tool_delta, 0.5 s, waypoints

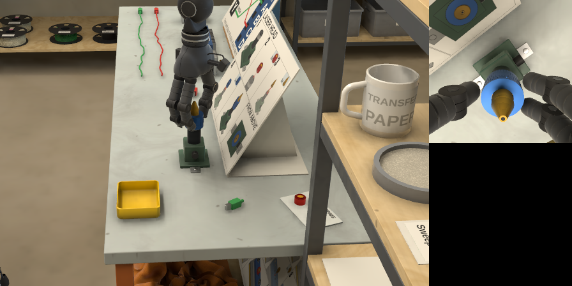R -31 731 1482, 0 100 0, -56 0 -83, 45, tips 0 -34 176, 15 33 179, -15 34 178. Camera 849, 1 48 88, 100 -2 0

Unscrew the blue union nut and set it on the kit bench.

R502500500500501608501t500499500i500499500m500500500
